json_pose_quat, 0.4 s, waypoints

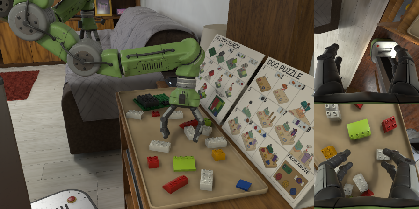R 365 -442 64, -22 -17 -96, -70 72 3, 76, tips 18 -46 147, 18 46 147, -18 46 146, -18 -46 147. L 393 320 190, 0 0 -100, 0 -100 0, 126, tips 18 74 147, 18 -74 147, -18 -74 147, -18 74 147. Base. Camera -147 -1058 523, 52 75 -41, 83 -56 0
{"right": {"position": [0.365, -0.442, 0.064], "rotation": [0.135, 0.374, -0.917, 0.038], "gripper": 0.076, "thumb": [0.018, -0.046, 0.147], "index": [0.018, 0.046, 0.147], "middle": [-0.018, 0.046, 0.146], "ring": [-0.018, -0.046, 0.147]}, "left": {"position": [0.393, 0.320, 0.190], "rotation": [0.000, -1.000, 0.000, 0.000], "gripper": 0.126, "thumb": [0.018, 0.074, 0.147], "index": [0.018, -0.074, 0.147], "middle": [-0.018, -0.074, 0.147], "ring": [-0.018, 0.074, 0.147]}, "base": [0.000, 0.000, 0.000]}

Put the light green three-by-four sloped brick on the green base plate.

{"right": {"position": [0.318, -0.516, 0.054], "rotation": [0.168, 0.465, -0.865, 0.088], "gripper": 0.075, "thumb": [0.018, -0.045, 0.146], "middle": [-0.018, 0.045, 0.147], "ring": [-0.018, -0.045, 0.146]}, "left": {"position": [0.392, 0.321, 0.190], "rotation": [0.001, -1.000, 0.000, 0.000]}}
